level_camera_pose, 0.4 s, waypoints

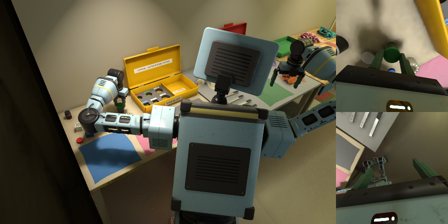R 618 631 941, 0 100 0, 99 0 -10, 110. L -263 882 1043, 0 100 0, 95 -1 -31, 43. Base. Camera 1742, 2 67 75, 100 -4 0
R655658485500600500599500490110 L434720511500600500595499469043 B500500500

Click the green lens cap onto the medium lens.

L434721511501600500595499469069
